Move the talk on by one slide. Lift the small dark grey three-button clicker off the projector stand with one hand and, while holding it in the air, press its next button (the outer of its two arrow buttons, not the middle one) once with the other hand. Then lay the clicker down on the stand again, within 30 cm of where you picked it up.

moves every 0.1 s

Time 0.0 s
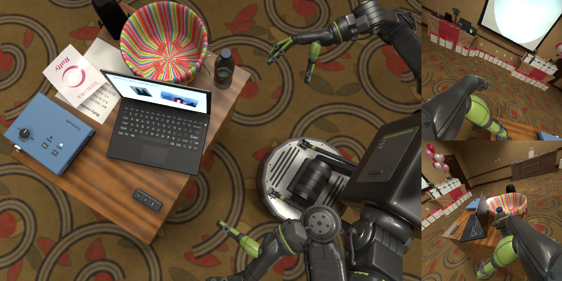C581 R555676330460558429413500549096t515488623i521606624m504606625r487607622l472604602e649698376 L503646214413547516518501598096t515512623i521394624m504394625r487393622l472396602e557623159

R501499500 L501499500
hold
Li501500500r500511501l500502501
Li502500500m501500500r500542494l502524507
Li502500500m502500500r502563467l506554496
Lr503549448l507560468
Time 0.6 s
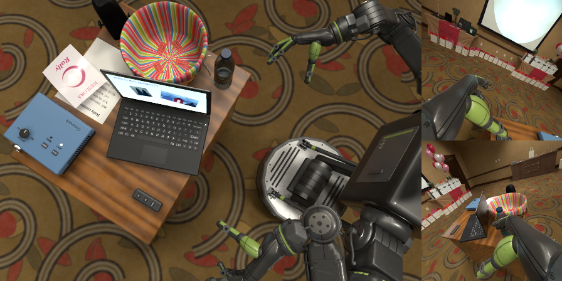C581 R556676329460558429413500549096t515488623i521606624m504606625r487607622l472604602e649698377 L503646214413547516518501598096t515512623i523395624m505394625r488440612l474425609e557623159

Lr502521458l505536455
Ll501510466
hold
Lr500500498l500498496
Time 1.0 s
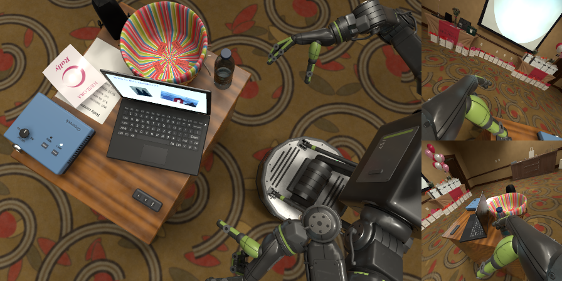C581 R556676330460558429413500549096t515488623i521606624m504606625r487607622l472604602e649698377 L503646214413547516518501598096t515512623i523394624m506394625r490461570l478462563e557623159

Rt507504501i500503499m500501500 Lr500500498l500499497
Rt537527501i501509496m500509499r500504499 Lr500500498l501500498
Rt557557487i503525486m500522495r499513495l497504497 Lr500500498
Rt548581466i505530479m500538483r497528485l494509493
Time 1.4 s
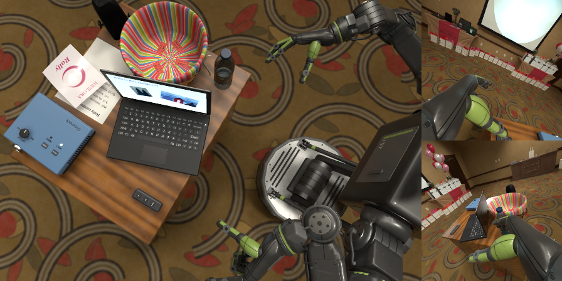C581 R556676330460558429413500549088t554514623i522616620m504618624r487612620l471605602e649698376 L503646214413547516518501598096t515512623i523394624m506394625r490461568l479461560e557623159

Rt508585454i504527478m500534480r496530480l490516486
Rt485559465i503515485m501521484l491516485 Lr500499499
Rt481530481i501505495m501508492r498509492l495507493
Rt489509495i499500500m500501499l498502497
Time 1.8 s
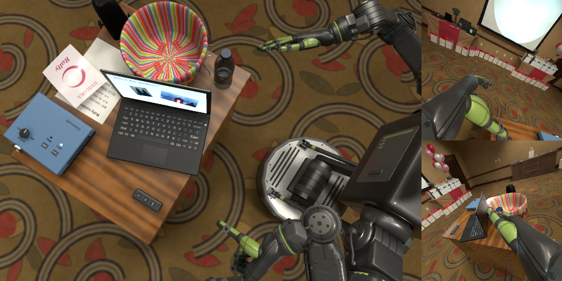C581 R556676330460558429413500549031t563600576i526640602m505652604r483642600l462620589e649698376 L503646214413547516518501598096t515512623i523394624m506394625r490460567l479461560e557623159

Rt496494506i493476518m499479514r500489509l499498501
Rt493478513i491442526m499426519r502448521l502477512
Rt483464511i493422518m501400484r506409498l510438506
Rt471457500i497439505m503423455r507417458l515426475
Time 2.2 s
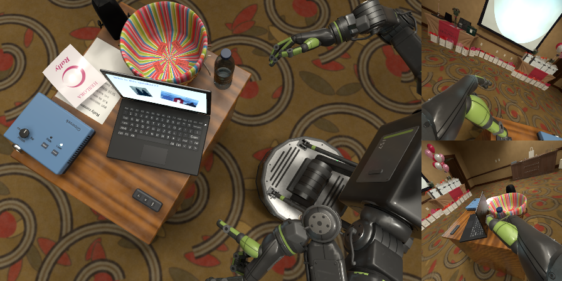C581 R556676329460558429413500549000t550581588i516583629m504575619r487585619l466587605e649698376 L503646214413547516518501598096t515512623i523394624m506394625r490460567l479461560e557623159

Rt473465494i501467497m502468456r504455451l511452456
Rt481478493i501489498r502490471l507485468
Rt491490496m500499494l503499487
Rt497498498i500496499m500500498r500500495l501500495
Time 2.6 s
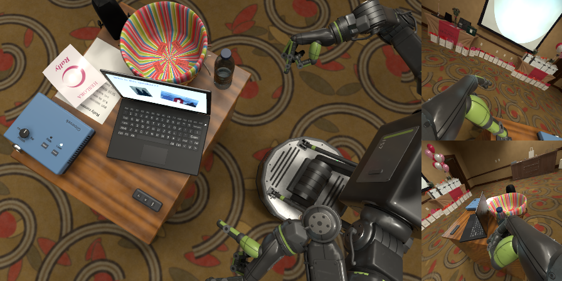C581 R556676329460558429413500549000t523546581i517551625m506543575r490540570l477538563e649698377 L503646214413547516518501598096t515512623i523394624m506394625r490460567l479461560e557623159

Rt498499499i500497499 L500499500
L499500498
L496502495501499499500
L494504492503498498500e501507495
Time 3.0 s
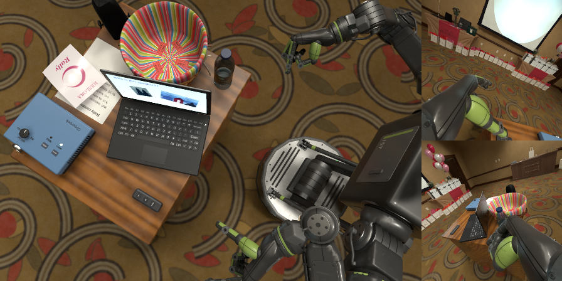C581 R556676330460558429413500549000t521545580i517548624m506543574r490540567l478538560e649698377 L502647213413547515518500598096t515512623i523394624m506394625r490460567l479461560e557624158

L491506489504497497500e502509493
L488508486504497496500e501513491
L486511484505496496500e499518489
L484514482505496495500e499521489
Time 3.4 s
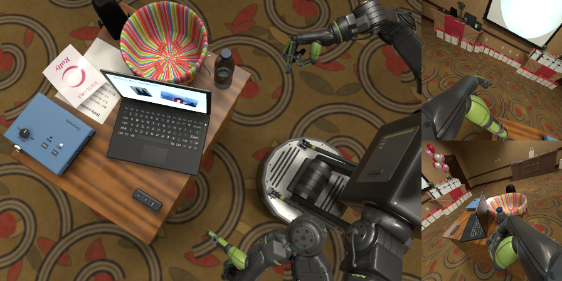C581 R556676329460558429413500549000t521545580i517548624m506543574r490540567l478538560e649698376 L497651207415551515513493599096t515512623i523394624m506394625r490460567l479461560e557630154

L481519481506497494500e499524489
L480523482506497493500e497526489
L479528483506497493500e495528491
L478533486505498492500e493531493
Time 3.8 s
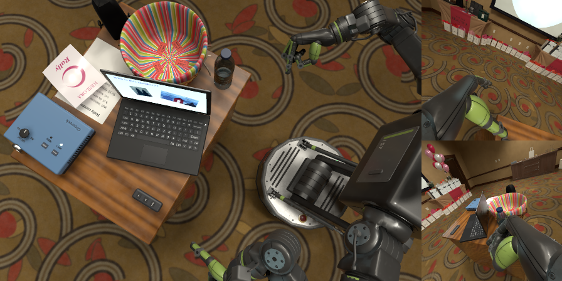C581 R556676329460558429413500549000t521545580i517548624m506543574r490540567l478538560e649698376 L488661199420558516507483598096t515512623i523394624m506394625r490460567l479461560e556642149

L477536490505500492500e491533496
L477539495504501492500e489533499
L477542500503503492500e487534502
L478544506502504492500e484533506
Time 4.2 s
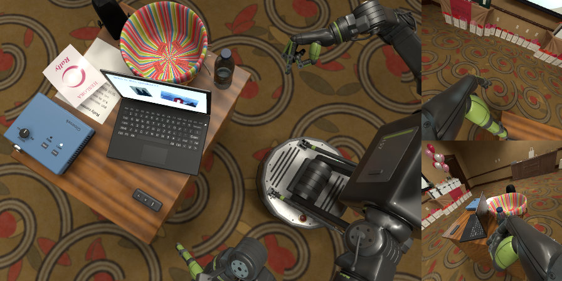C581 R555676329460558429413500549000t521545580i517548624m506543574r490540567l478538560e649699377 L478679197428566522507476597096t515512623i523394624m506394625r490460567l479461560e552656149

L479544513501506492500e483530510
L480544519499508492500e482529512
Re501499500 L482542524498509493500e480526516
L483538528497509495500e479520519
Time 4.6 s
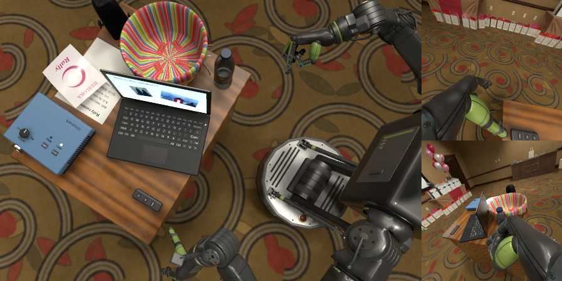C581 R555676329460558429413500550000t521545580i517548624m506543574r490540567l478538560e649698376 L469699204440575529514475596096t515512623i523394624m506394625r490460567l479461560e544668154

L484534531495511496500e480518520
L487531531494512497500e482514520
L488526532493512498500e482511522
L489521531493511499500e482506523
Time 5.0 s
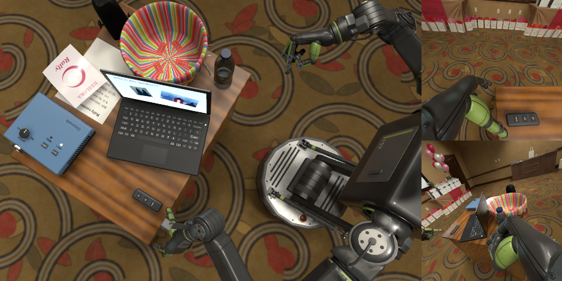C581 R555676329460558429413500549000t521545580i517548624m506543574r490540567l478538560e649698377 L462713218449580532530482594096t515512623i523394624m506394625r490460567l479461560e535675164

L491517529493510499500e485504520
L492513526493510500500e486502520
L493509523493509501500e488501518
L494506520493508502500e490500516
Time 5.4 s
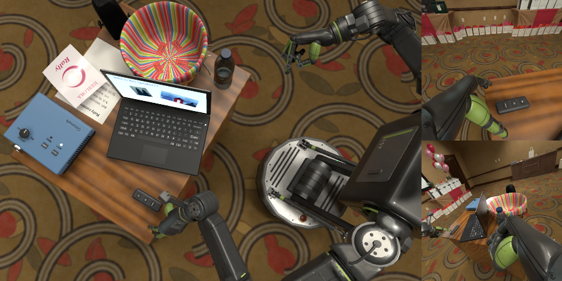C581 R555676330460558429413501549000t521545580i517548624m506543574r490540567l478538560e649698377 L458720230454583530543492590096t515512623i523394624m506394625r490460567l479461560e529676172

R501499500 L495504516494507502500e492498513
L496502513495506501500e494498510
L498501509497504501500e496499507
L499500505
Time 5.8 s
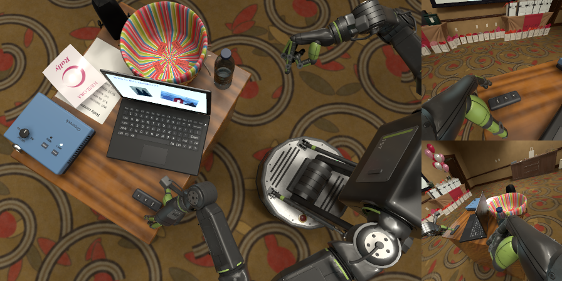C581 R555676330460558429413501549000t521545580i517548624m506543574r490540567l478538560e649698377 L455722235455585527551499586096t515512623i523394624m506394625r490460567l479461560e526675177

hold
L501498500500500500500
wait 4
L502498500
hold
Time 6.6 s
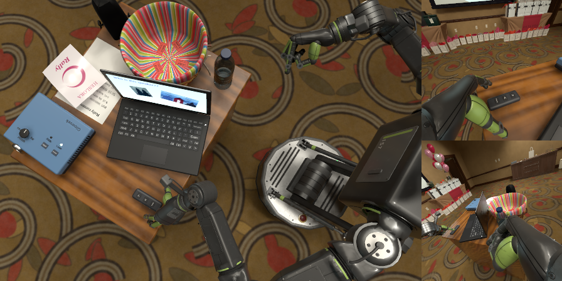C581 R555676330460558429413501549000t521545580i517548624m506543574r490540567l478538560e649698377 L455721236455585527551500586096t515512623i523394624m506394625r490460567l479461560e526675178

hold
L501498500
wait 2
L498500500t500495501i500508501m500505500
L494502500t500490501m500511500
L491505500t500492501i500507500m500511500
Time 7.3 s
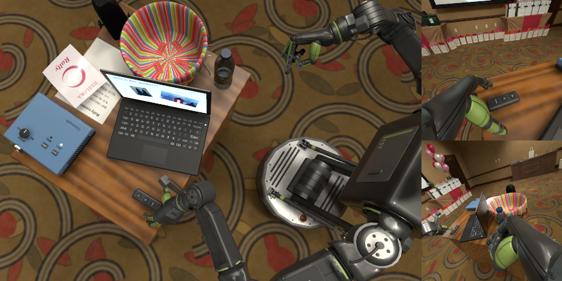C581 R555676330460558429413500549000t521545580i517548624m506543574r490540567l478538560e649698377 L454722236455585527551500586091t515507624i523402625m506399625r490460567l479461560e526675178

L490506500t500494500i501505500m500505500
L490507499t500495500i501505500m500505500
L491508500t500495500i500506500m500505500
L492509501t500494500i500505500m500505500
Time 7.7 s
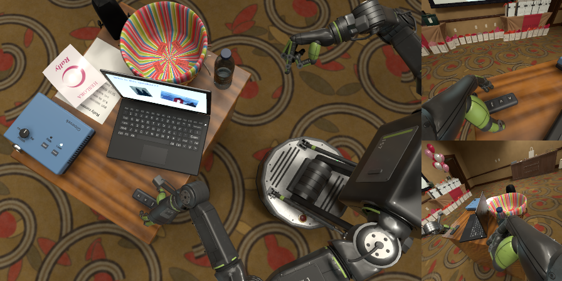C581 R555676330460558429413500549000t521545580i517548624m506543574r490540567l478538560e649698377 L449726236455585527551500586076t515499624i524408625m506408625r490460567l479461560e525677180

L493510501499500501500i500502500m500502500l500500499
L494511500t500483500i499508500m500507499r500500497l500499498
L495511501t500495500i500506500m501505500r500500499l500499500
L496509501t500497500i500505500m501505500l500500501
